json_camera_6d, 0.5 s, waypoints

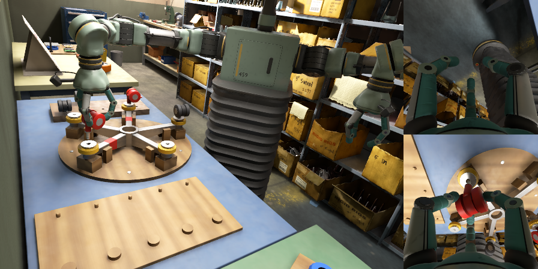R -320 -51 828, -12 89 44, 0 -45 89, 51, tips 0 -33 146, 28 17 146, -30 17 146. L 466 11 830, -12 90 42, -92 5 -38, 52, tips 0 34 147, 29 -17 147, -30 -17 147. Base. Camera 523, 12 -90 -42
{"right": {"position": [-0.320, -0.051, 0.828], "rotation": [-0.993, -0.104, -0.051, 0.001, -0.446, 0.895], "gripper": 0.051, "thumb": [0.000, -0.033, 0.146], "index": [0.028, 0.017, 0.146], "middle": [-0.030, 0.017, 0.146]}, "left": {"position": [0.466, 0.011, 0.830], "rotation": [0.363, 0.436, -0.823, -0.924, 0.052, -0.380], "gripper": 0.052, "thumb": [0.000, 0.034, 0.147], "index": [0.029, -0.017, 0.147], "middle": [-0.030, -0.017, 0.147]}, "base": [0.000, 0.000, 0.000]}

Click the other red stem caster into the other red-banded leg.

{"right": {"position": [-0.325, -0.044, 0.830], "rotation": [-0.999, -0.042, -0.024, -0.003, -0.435, 0.901], "gripper": 0.036, "thumb": [0.000, -0.005, 0.133], "index": [-0.005, -0.002, 0.128], "middle": [0.004, -0.006, 0.125]}, "left": {"position": [0.466, 0.011, 0.831], "rotation": [0.363, 0.437, -0.823, -0.924, 0.051, -0.380], "gripper": 0.052, "thumb": [0.000, 0.033, 0.147], "index": [0.029, -0.017, 0.147], "middle": [-0.030, -0.017, 0.147]}, "base": [0.000, 0.000, 0.000]}
